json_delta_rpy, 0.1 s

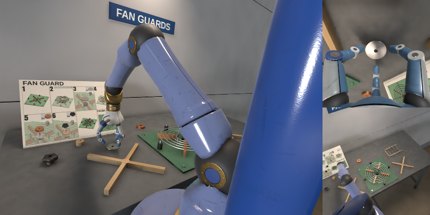R 585 28 32, -1 -1 -100, 97 26 -1, 64, tips 0 -41 145, 34 20 144, -35 20 145. Base. Camera -93 288 395, 77 -59 -25, -59 -80 10

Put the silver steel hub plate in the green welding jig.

{"arm": {"grip": 0.48}}
